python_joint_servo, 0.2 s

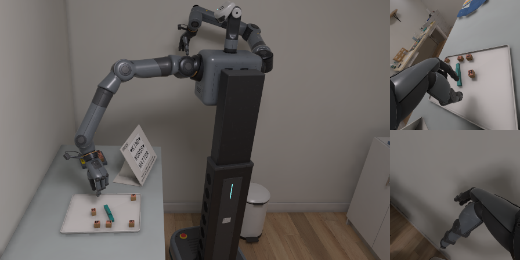R joints 103 38 -63 93 -107 95 -106, 498 85 551, 0 0 -100, 100 0 0, 96, tips 17 -13 122, 29 106 123, 6 107 125, -18 107 121. L joints -22 93 -92 64 -16 46 -58, -152 650 82, 1 -1 -100, 87 48 0, 16, tips 17 -24 123, 26 -69 125, 6 -43 75, -13 -40 66. Torso joints 845. Base. Camera -1386 691 959, 85 -32 -42, -32 -94 8
right.servo_j([1.805, 0.667, -1.094, 1.616, -1.868, 1.663, -1.847])
right.gripper.move(0.096)
right.move_thumb(0.017, -0.013, 0.122)
right.move_index(0.029, 0.106, 0.123)
right.move_middle(0.006, 0.107, 0.125)
right.move_ring(-0.018, 0.107, 0.121)
left.servo_j([-0.383, 1.630, -1.604, 1.118, -0.282, 0.795, -1.014])
left.gripper.move(0.016)
left.move_thumb(0.017, -0.024, 0.123)
left.move_index(0.026, -0.069, 0.125)
left.move_middle(0.006, -0.043, 0.075)
left.move_ring(-0.013, -0.040, 0.066)
torso.move(0.845)
base.move(0.000, 0.000, 0.000)

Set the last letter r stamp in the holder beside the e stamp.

right.servo_j([1.806, 0.666, -1.094, 1.614, -1.868, 1.663, -1.848])
left.servo_j([-0.436, 1.577, -1.623, 1.097, -0.280, 0.649, -1.162])
left.move_middle(0.006, -0.044, 0.074)
left.move_ring(-0.013, -0.041, 0.066)
